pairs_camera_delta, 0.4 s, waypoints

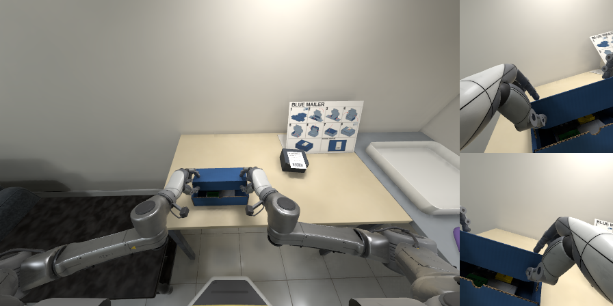R 50 111 632, -43 23 87, 2 -96 27, 21, tips 14 22 134, 17 71 134, 7 47 76, -11 43 68. L -133 115 628, 40 22 89, 7 96 -26, 21, tips 14 -22 134, 17 -71 134, 7 -47 77, -10 -43 68. Base. Head 0 45. Camera 666, 0 -71 -71

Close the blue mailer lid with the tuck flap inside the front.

R: position x=+0 y=+21 z=+10 rotation rx=+8.0 ry=-0.1 rz=-0.3 grip=+1 thumb thumb_x=+0 thumb_y=+2 thumb_z=+1 index index_x=-1 index_y=+7 index_z=+1 middle middle_x=+0 middle_y=+0 middle_z=+5 ring ring_x=+0 ring_y=+0 ring_z=+2 | L: position x=+1 y=+22 z=+10 rotation rx=+7.9 ry=+0.0 rz=-0.1 grip=+1 thumb thumb_x=+0 thumb_y=-2 thumb_z=+0 index index_x=-1 index_y=-6 index_z=+1 middle middle_x=+0 middle_y=+0 middle_z=+4 ring ring_x=+0 ring_y=+0 ring_z=+2 | base forward=+0 left=+0 turn_left=+0.0
